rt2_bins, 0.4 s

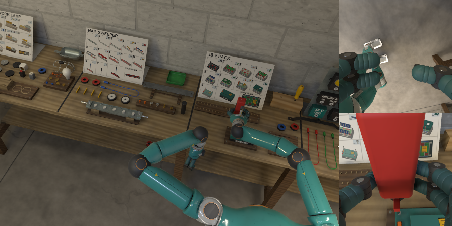R 704 142 213, 92 -2 -39, -2 -100 2, 35, tips 0 -26 145, 12 26 146, -12 26 146. L 344 324 172, 1 0 -100, 93 -36 0, 33, tips 0 26 129, 12 -24 131, -12 -24 131. Base. Camera -485 337 1485, 64 10 -76, 22 -97 6

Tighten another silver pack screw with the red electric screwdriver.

0 128 128 128 128 128 128 215 128 128 128 128 128 128 128 128 128 128 128 128 128 128 128 187 128 128 128 128 128 128 128 128 128 128 128 128
